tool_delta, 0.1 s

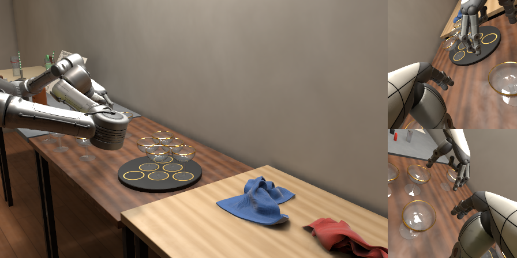R -389 524 1623, 0 100 0, 34 0 94, 100, tips 9 -7 134, 25 109 136, 7 110 135, -11 44 71. L -419 532 1812, 1 100 0, -94 1 34, 100, tips 9 7 134, 26 -109 136, 7 -109 135, -11 -43 71. Base. Camera 696, 0 32 95, 100 0 0

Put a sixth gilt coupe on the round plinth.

R536521511500500498501t500500501m500500500r500500499 L498558503499500506501t500500500i500501500m500500500r500500500 B500500500
